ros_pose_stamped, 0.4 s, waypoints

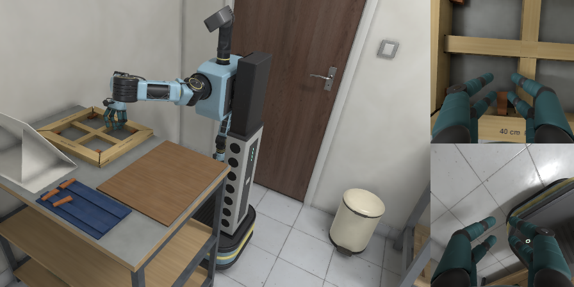R 149 -281 373, 0 0 -100, -83 56 0, 20, tips 19 -18 131, 19 18 131, -19 18 131, -19 -18 131. L 418 349 887, -2 32 -95, 100 6 0, 27, tips 19 22 131, 19 -22 131, -19 -17 133, -19 16 133. Base. Camera -586 1259 1634, 38 -76 -53, -87 -49 8
right_pose: {position: {x: 0.1495, y: -0.2810, z: 0.3729}, orientation: {x: 0.469, y: -0.883, z: -0.001, w: 0.002}}
right_gripper: {position: 0.0197}
right_thumb: {thumb_x: 0.0186, thumb_y: -0.0179, thumb_z: 0.1313}
right_index: {index_x: 0.0186, index_y: 0.0180, index_z: 0.1313}
right_middle: {middle_x: -0.0186, middle_y: 0.0180, middle_z: 0.1313}
right_ring: {ring_x: -0.0186, ring_y: -0.0180, ring_z: 0.1313}
left_pose: {position: {x: 0.4175, y: 0.3492, z: 0.8871}, orientation: {x: -0.677, y: -0.717, z: -0.112, w: 0.121}}
left_gripper: {position: 0.0272}
left_thumb: {thumb_x: 0.0186, thumb_y: 0.0216, thumb_z: 0.1311}
left_index: {index_x: 0.0186, index_y: -0.0218, index_z: 0.1312}
left_middle: {middle_x: -0.0186, middle_y: -0.0166, middle_z: 0.1331}
left_ring: {ring_x: -0.0186, ring_y: 0.0158, ring_z: 0.1329}
base: {forward: 0.0000, left: 0.0000, turn_left: 0.000}

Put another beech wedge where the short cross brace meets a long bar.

right_pose: {position: {x: 0.1496, y: -0.2809, z: 0.3728}, orientation: {x: 0.469, y: -0.883, z: -0.001, w: 0.002}}
right_gripper: {position: 0.0198}
right_thumb: {thumb_x: 0.0186, thumb_y: -0.0180, thumb_z: 0.1313}
right_index: {index_x: 0.0186, index_y: 0.0180, index_z: 0.1315}
right_middle: {middle_x: -0.0186, middle_y: 0.0180, middle_z: 0.1315}
right_ring: {ring_x: -0.0186, ring_y: -0.0180, ring_z: 0.1315}
left_pose: {position: {x: 0.4174, y: 0.3465, z: 0.8868}, orientation: {x: -0.677, y: -0.717, z: -0.111, w: 0.121}}
left_gripper: {position: 0.0271}
left_middle: {middle_x: -0.0186, middle_y: -0.0137, middle_z: 0.1310}
left_ring: {ring_x: -0.0186, ring_y: 0.0116, ring_z: 0.1309}
base: {forward: -0.0001, left: 0.0000, turn_left: 0.000}
